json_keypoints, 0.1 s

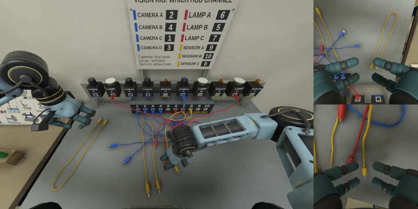R 278 -84 42, 1 0 -100, 41 -91 0, 24, tips 19 -20 109, 19 20 109, -19 21 109, -19 -21 109. L 346 288 236, -1 0 -100, 0 100 0, 25, tips 19 21 109, 19 -21 109, -19 -21 109, -19 21 109. Base. Head 0 47. Camera 133 1 574, 68 0 -73, 0 -100 0
{"right": {"points": [277.1, -84.0, 162.4, 268.6, -64.2, 42.3, 286.8, -104.5, 42.5], "thumb": [18.6, -20.3, 109.3], "index": [18.6, 20.2, 108.9], "middle": [-18.6, 20.6, 109.0], "ring": [-18.6, -20.6, 109.0]}, "left": {"points": [346.4, 288.0, 356.0, 345.6, 310.4, 235.9, 345.5, 265.1, 236.0], "thumb": [18.6, 20.9, 108.6], "index": [18.6, -20.6, 108.8], "middle": [-18.6, -20.6, 108.8], "ring": [-18.6, 20.5, 109.2]}, "base": [0.0, 0.0, 0.000], "head": [0.000, 0.815]}

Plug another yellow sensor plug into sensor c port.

{"right": {"points": [277.8, -84.4, 162.6, 269.0, -64.9, 42.5, 287.3, -105.0, 42.7], "thumb": [18.6, -19.6, 109.1], "index": [18.6, 20.3, 108.9], "middle": [-18.6, 20.4, 108.8], "ring": [-18.6, -20.4, 108.9]}, "left": {"points": [346.4, 287.9, 355.9, 345.7, 310.7, 235.9, 345.5, 265.0, 235.9], "thumb": [18.6, 21.0, 108.7], "index": [18.6, -20.6, 108.6], "middle": [-18.6, -20.6, 108.6], "ring": [-18.6, 20.5, 108.6]}, "base": [0.0, 0.2, 0.000]}
